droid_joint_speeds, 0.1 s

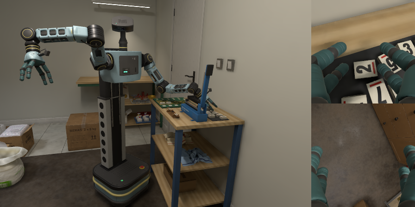R joints 126 26 72 101 -99 -94 -67, 165 -656 320, 40 -14 -91, 38 -88 30, 112, tips 19 -66 131, 19 66 131, -19 66 131, -19 -66 131. L joints 23 21 -10 82 -11 -65 136, 637 398 54, 62 44 -65, 58 -82 0, 46, tips 19 31 131, 19 -31 131, -19 -31 131, -19 31 131. Torso joints 719. Base. Camera 1184 -1019 468, -60 76 -27, 78 63 2

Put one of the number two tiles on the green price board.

[0.00, 0.00, 0.01, -0.01, 0.00, 0.00, 0.01, 0.00, 0.000, 0.000, 0.000, 0.000, 0.000, 0.000, 0.000, 0.000, 0.000, 0.000, 0.000, 0.000, 0.01, -0.01, 0.00, -0.01, -0.01, 0.00, 0.00, 0.59, 0.000, 0.000, 0.000, 0.000, 0.000, 0.000, 0.000, 0.000, 0.000, 0.000, 0.000, 0.000, 0.000, 0.000, 0.000, 0.00]
